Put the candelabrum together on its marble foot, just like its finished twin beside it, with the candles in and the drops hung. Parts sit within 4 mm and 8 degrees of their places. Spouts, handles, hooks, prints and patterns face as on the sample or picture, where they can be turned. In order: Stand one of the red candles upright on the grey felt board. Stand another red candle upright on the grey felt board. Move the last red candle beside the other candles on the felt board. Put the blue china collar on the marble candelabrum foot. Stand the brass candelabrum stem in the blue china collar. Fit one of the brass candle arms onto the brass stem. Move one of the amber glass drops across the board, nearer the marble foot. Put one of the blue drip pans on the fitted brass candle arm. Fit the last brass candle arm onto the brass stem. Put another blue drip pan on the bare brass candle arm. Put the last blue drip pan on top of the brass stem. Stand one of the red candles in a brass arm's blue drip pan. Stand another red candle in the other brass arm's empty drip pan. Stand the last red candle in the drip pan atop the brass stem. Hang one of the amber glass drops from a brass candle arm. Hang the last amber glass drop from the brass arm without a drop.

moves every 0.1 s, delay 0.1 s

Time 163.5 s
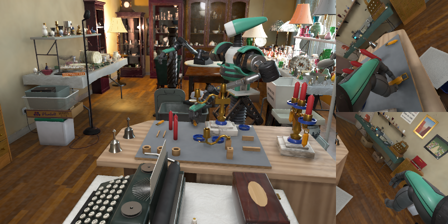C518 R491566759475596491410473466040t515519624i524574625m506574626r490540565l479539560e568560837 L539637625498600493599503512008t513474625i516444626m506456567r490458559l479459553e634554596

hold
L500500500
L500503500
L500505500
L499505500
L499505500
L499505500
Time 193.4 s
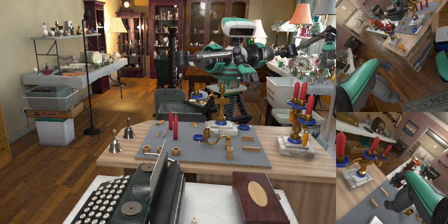C518 R608575585510597480519478404050t515514624i524579625m506579626r490540565l479539560e520545651 L759553690502600503549496587076t515499624i524408625m506407625r490460566l479461559e739544772

R478511486502518499500
R478512487502518499500
R477512486503518499500
R477511486503518499500
R478511486502518500500e505497497
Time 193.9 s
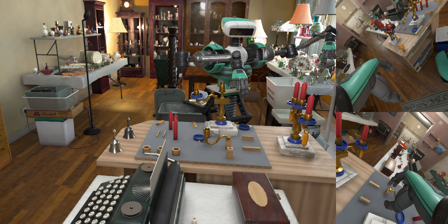C518 R595582577505598482485483403050t515514624i524579625m506579626r490540565l479539560e520546650 L759553690502600503549496587076t515499624i524408625m506407625r490460566l479461559e739545772

R478511486502518500500
R477510486502518499500
R477512486503518499500
R478511486502518500500
R477511486502518500500
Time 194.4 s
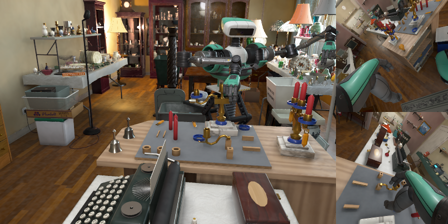C518 R582588570502599486452489413050t515514624i524579625m506579626r490540565l479539560e523545647 L759553690502600503549496587076t515499624i524408625m506407625r490460566l479461559e740545772

R477511486502517499500
R477511486502517499500
R477512486503518499500
R478511486503518499500
R477511486502518500500e513499490
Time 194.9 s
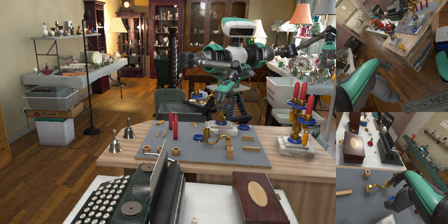C518 R569594562500600491426494433050t515514624i524579625m506579626r490540565l479539560e528546644 L759553690502600503549496587076t515499624i524408625m506407625r490460566l479461559e740545772

R477511486502518500500e514498491
R477511486502518499500
R477511486502518499500
R477511486502517499500
R478512487502517499500
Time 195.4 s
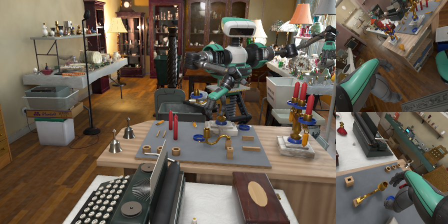C518 R557601555499600496408498462050t515514624i524579625m506579626r490540565l479539560e536547639 L759553690502600503549496587076t515499624i524408625m506407625r490460566l479461559e740544772

R481515489502515500500
R484517490502512500500
R490517494501507500500
R496516498500503500500
R499510500
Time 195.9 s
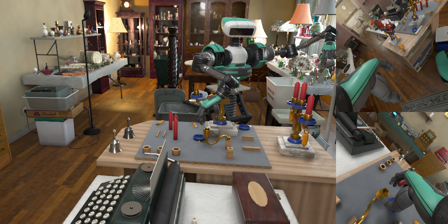C518 R548609549500600501401500486050t515514624i524579625m506579626r490540565l479539560e546551634 L759553690502600503549496587076t515499624i524408625m506407625r490460566l479461559e739544772

hold
hold
hold
hold
R499505499
R497511499500501500500
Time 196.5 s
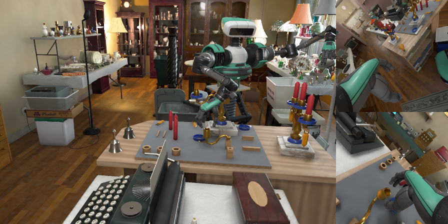C518 R547612549500600500401500486050t515514624i524579625m506579626r490540565l479539560e547552633 L759553690502600503549496587076t515499624i524408625m506407625r490460566l479461559e739544772

R497515500
R498516500
R500515500
R500512500
R500506500
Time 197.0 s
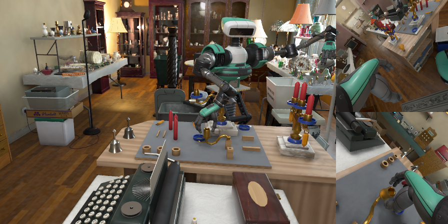C518 R546620549500600500401500487050t515514624i524579625m506579626r490540565l479539560e548555633 L759553690502600503549496587076t515499624i524408625m506407625r490460566l479461559e740544772

hold
hold
Rt500504500i500497500m500497500
Rt500507500i500495500m500494500
R500500500i500495500
Rt500505500i500495500m500494500
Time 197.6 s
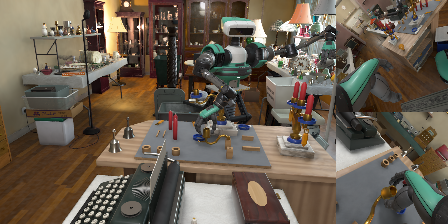C518 R546621549500600500401500487043t515518624i524576625m506576626r490540565l479539560e549556633 L759553690502600503549496587076t515499624i524408625m506407625r490460566l479461559e740544772

Rt500504500i500495500m500494500
Rt500504500i500495500m500494500
Rt500504500i500495500m500494500
Rt500499500i500495500m500494500
Rt500499500i500495500m500494500
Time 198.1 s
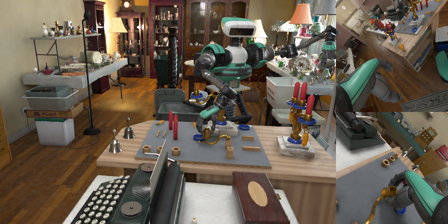C518 R546621549500600500401500487029t515524625i524568625m506567626r490540565l479539560e549556633 L759553690502600503549496587076t515499624i524408625m506407625r490460566l479461559e740544772

Rt500506499i500498500m500497499
Rt501517496i499495498m500495497r500500498l500500498
Rt502527492i498491497m500491495r500500497l501500497
Rt503527491i498489496m499488494
Ri498487496r500500497l501501497
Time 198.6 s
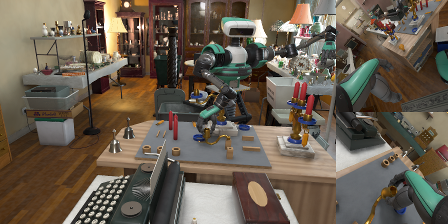C518 R546621549500600500401500487024t515526624i524566625m506564625r490540564l479539558e549556633 L759553690502600503549496587076t515499624i524408625m506407625r490460566l479461559e739544772

Rm500487495r500500497
Rl500500498
Rr500500497l500500498
hold
Rr500501497l500501498
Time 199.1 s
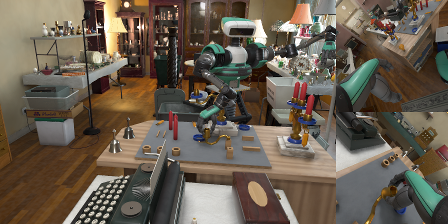C518 R546621549500600500401500487024t515526624i524566625m507564625r491540560l479540554e549556633 L759553690502600503549496587076t515499624i524408625m506407625r490460566l479461559e740544772

R499499501499500499500
R498499501498500496500
R498497500498500495500r499501499l500501499e490494504
R499495500
R500493500
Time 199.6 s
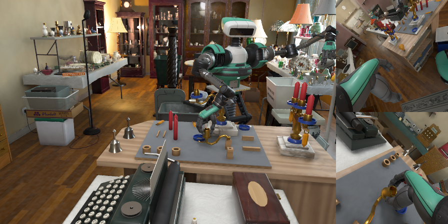C518 R546621549504600498401504487024t515526624i524565625m507564625r490541557l479541552e546555634 L759553690502600503549496587076t515499624i524408625m506407625r490460566l479461559e740544772

R500493501t502527491m499488495r500502499
R500492501
R500493500
R500493500
R500493500
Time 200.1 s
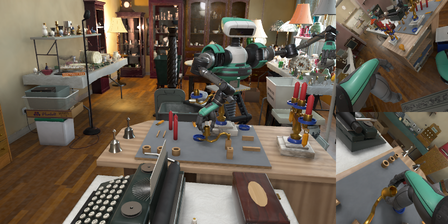C518 R546618549505600498401504487024t515526624i523565625m506564625r490543556l478542551e545553634 L759553690502600503549496587076t515499624i524408625m506407625r490460566l479461559e739544772

R500493500
R500493500
R500493501
R500493501
R500493500
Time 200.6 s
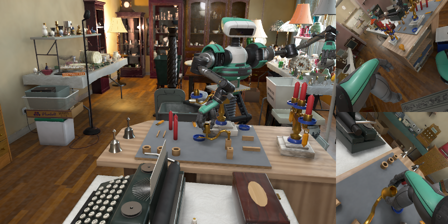C518 R546615549505600498401504487024t515526624i523565625m506564625r490543556l478542551e544552634 L759553690502600503549496587076t515499624i524408625m506407625r490460566l479461559e739544772

R500494500
hold
hold
R502492501500498500500
R505484503500496500500
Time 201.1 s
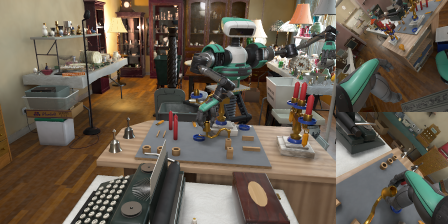C518 R546613549505600498401505487024t515526624i523565625m506564625r490543556l478542551e544552634 L759553690502600503549496587076t515499624i524408625m506407625r490460566l479461559e739544772

R509484507500491499500
R513489510499486499500
R516491512499482500500
R518490512500481500500
R519491512500481499500
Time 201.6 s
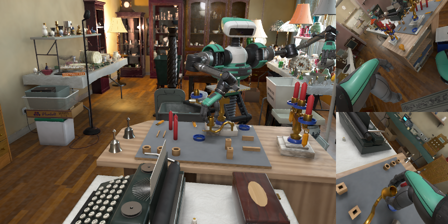C518 R552606553505600498406504467024t515526624i523565625m506564625r490543556l478542551e536549638 L759553690502600503549496587076t515499624i524408625m506407625r490460566l479461559e739544772

R519491512500481499500e484496510
R518490513500481499500e485495510
R518491513500481500500
R518491513500481500500
R519490512499481499500
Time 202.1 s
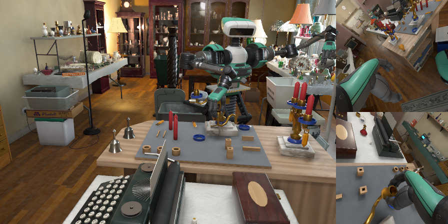C518 R562601560506600500424504436024t515526624i523565625m506564625r490543556l478542551e527547644 L759553690502600503549496587076t515499624i524408625m506407625r490460566l479461559e740544772

R519490512500481499500
R518491513500481499500
R518491513500481499500
R518491512500481500500
R518491512500481500500
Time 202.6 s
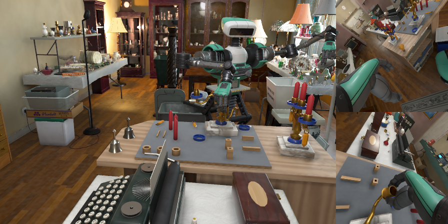C518 R572597566506600501452504412024t515526624i523565625m506564625r490543556l478542551e521548649 L759553690502600503549496587076t515499624i524408625m506407625r490460566l479461559e739544772

R519491512500481499500
R519490513500481499500
R518490513499481499500
R518491512499481499500
R518491512500481500500
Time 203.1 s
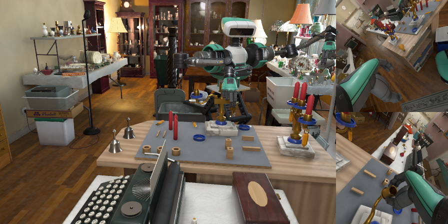C518 R583592573506600501486502401024t515526624i523565625m506564625r490543556l478542551e518548652 L759553690502600503549496587076t515499624i524408625m506407625r490460566l479461559e739544772

R519491513500481500500
R519491513500481499500
R518491512500481499500
R518491512500481500500
R518491513500481500500
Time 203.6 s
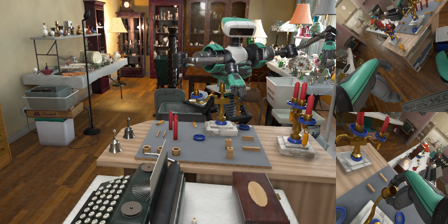C518 R593587580505600503523501403024t515526624i523565625m506564625r490543556l478542551e517548653 L759553690502600503549496587076t515499624i524408625m506407625r490460566l479461559e739544772

R518491513500481499500
R519491512500481499500
R518491512500481500500e504494496 Le499500500
R517490512500481500500
R516490512500481500500
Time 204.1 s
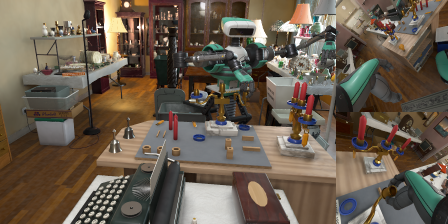C518 R603583586504600503556500417024t515526624i523565625m506564625r490543556l478542551e518547652 L759553690502600503549496587076t515499624i524408625m506407625r490460566l479461559e740544772

R515492511500481499500
R514492511500481499500
R511491510500481500500
R509491510500481500500
R508491509500481500500
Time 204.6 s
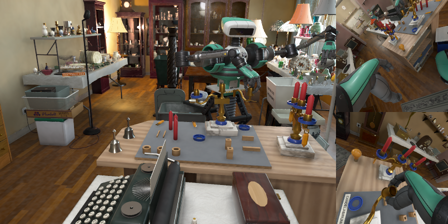C518 R611578592503600504582499443024t515526624i523565625m506564625r490543556l478542551e521545650 L759553690502600503549496587076t515499624i524408625m506407625r490460566l479461559e740544772

R506491508499481500500
R504492508500481500500
R501492507500481500500
R497492505500481500500
R495492504500480500500e505496497
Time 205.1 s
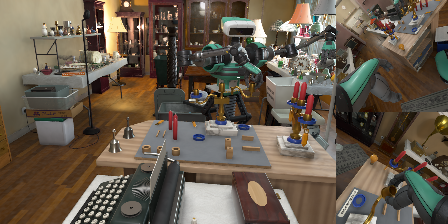C518 R614574597502600503597499476024t515526624i523565625m506564625r490543556l478542551e524544647 L759553690502600503549496587076t515499624i524408625m506407625r490460566l479461559e740544772

R493492504500481500500e505494497
R492493503500482500500t501526491i499488496
R493496503500483500500
R494499503500486500500
R496504502500490500500
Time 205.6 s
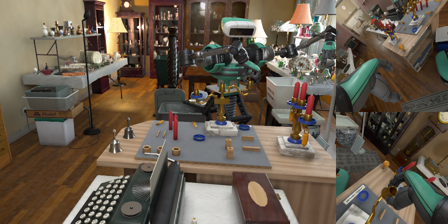C518 R610570599501600503599498511024t514526624i524565625m506564625r490543556l478542551e527543645 L759553690502600503549496587076t515499624i524408625m506407625r490460566l479461559e740545772

R497508501500493500500
R499506501
hold
Rt504526491i498489497
hold
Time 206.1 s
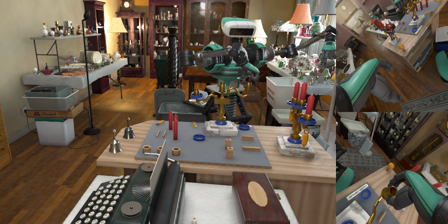C518 R609573599501600503598498522024t514526624i525565625m506564625r490543556l478542551e527544644 L759553690502600503549496587076t515499624i524408625m506407625r490460566l479461559e740545772

R499499500
R498500498499503498500
R497500497498506496500
R498502498499505496500
R499504500
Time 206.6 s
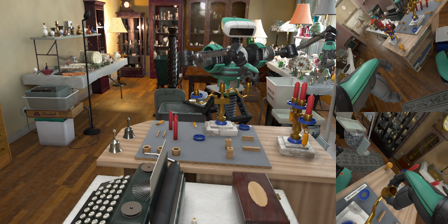C518 R609573598504600502598495517024t515526624i525566625m506564625r490543556l478542551e525544646 L759554690502600503549496587076t515499624i524408625m506407625r490460566l479461559e740545772

R500505500
R501505500
R501505501
R500505501
hold
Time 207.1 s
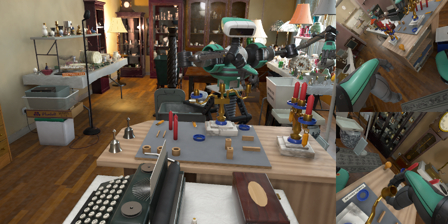C518 R609576598506600501599494516023t515527624i525566625m506564626r490543556l478542551e524545647 L759553690502600503549496587076t515499624i524408625m506407625r490460566l479461559e740545772

Rt503525492i497487496
hold
hold
R500496500
R500493500
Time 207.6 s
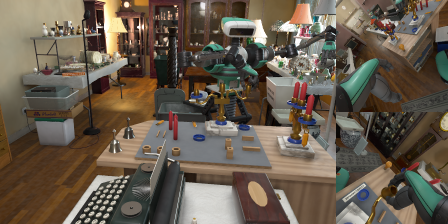C518 R609577598506600501599494516024t515527624i524566625m506565626r490543556l478542551e524546647 L759553690502600503549496587076t515499624i524408625m506407625r490460566l479461559e740545772

R500491500
R500492500
R500495500
hold
hold
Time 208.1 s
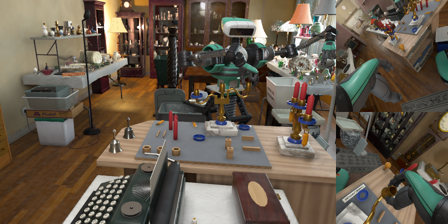C518 R609574598506600501599494516024t515526624i524566625m506564625r490543556l478542551e525545646 L759553690502600503549496587076t515499624i524408625m506407625r490460566l479461559e740545772

R499498499501499500500
R499497497502498499500
R498497495502498498500
R498498496
R499501497501499500500
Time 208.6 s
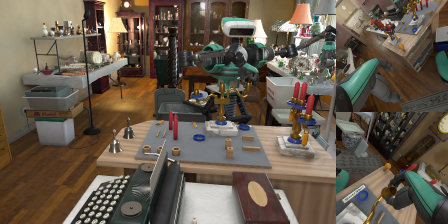C518 R608573597508600504598492518024t515526624i524566625m506564625r490543556l478542551e526545645 L759553690502600503549496587076t515499624i524408625m506407625r490460566l479461559e740545772

R500504499
R500505500
R500505501
R501505501
R500504501
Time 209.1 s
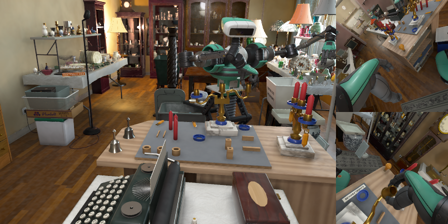C518 R608575596508600505598491519024t515527624i524566625m506564625r490543556l478542551e526545645 L759553690502600503549496587076t515499624i524408625m506407625r490460566l479461559e740545772

R500502500
R500501500
hold
hold
R499496500
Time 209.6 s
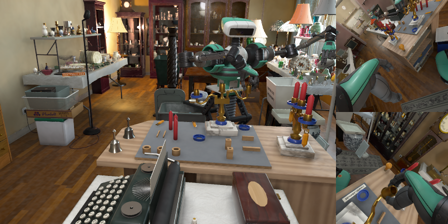C518 R608576596507600505598492519024t515527624i524566625m506564626r490543556l478542551e526546645 L759553690502600503549496587076t515499624i524408625m506407625r490460566l479461559e740545772

R499493500
R500491500
R500491500
hold
hold
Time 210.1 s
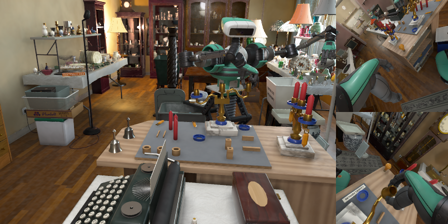C518 R608573596508600505598492518024t516527624i524566625m506564625r490543556l478542551e526545645 L759553690502600503549496587076t515499624i524408625m506407625r490460566l479461559e740545772

hold
R501499503
R502499506499499500500
R501499507498498500500t501525492
R501499506498498500500
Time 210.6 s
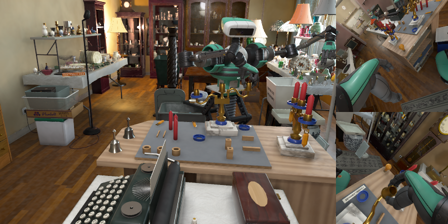C518 R609573598508600504598492520024t516526624i524566625m506564625r490543556l478542551e526545645 L759553690502600503549496587076t515499624i524408625m506407625r490460566l479461559e740545772

R501501504
R501504502500499500500
R500506500
R500505500
R500505500
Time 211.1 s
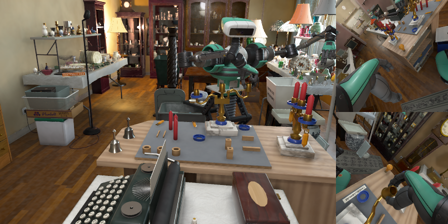C518 R609575599508600503597492522024t515526624i524566625m506564625r490543556l478542551e525546646 L759553690502600503549496587076t515499624i524408625m506407625r490460566l479461559e740545772

R500505500
hold
hold
hold
R501496501
R501493501
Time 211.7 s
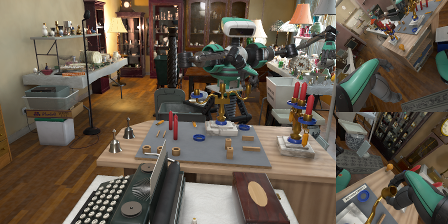C518 R609577599508600503597492522024t515526624i524566625m506564625r490543556l478542551e525546646 L759553690502600503549496587076t515499624i524408625m506407625r490460566l479461559e740545772

R501491500
R500491500
R500494500
hold
hold
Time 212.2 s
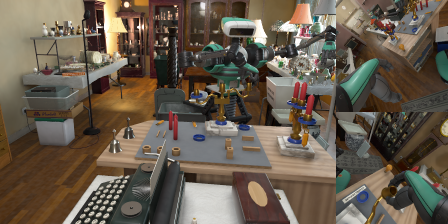C518 R609573599508600503597492522024t514526624i524566625m506564625r490543556l478542551e525546645 L759553690502600503549496587076t515499624i524408625m506407625r490460566l479461559e740545772

R499499498500501500500
R498498496501502501500
R498498494502502501500e503496499
R499498494502502500500e504494498
R499498495502502500500e503496498
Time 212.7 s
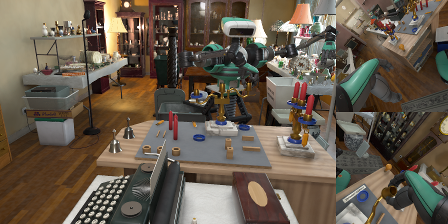C518 R609573597507600504598492519024t514526624i524566625m506564625r490543556l478542551e526545645 L759553690502600503549496587076t515499624i524408625m506407625r490460566l479461559e740544772

R498499495e502501498
R499501497
R500504499
R500505500
R500505501500501500500
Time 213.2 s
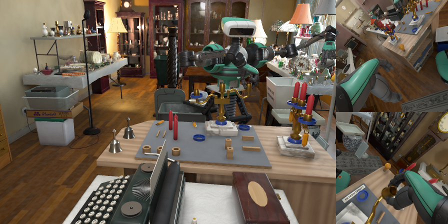C518 R608574595508600506598492517024t514526624i524566625m506564625r490543556l478542551e527545644 L759553690502600503549496587076t515499624i524408625m506407625r490460566l479461559e739544772

R500505501
R500505500
hold
R500501501t504525492
hold
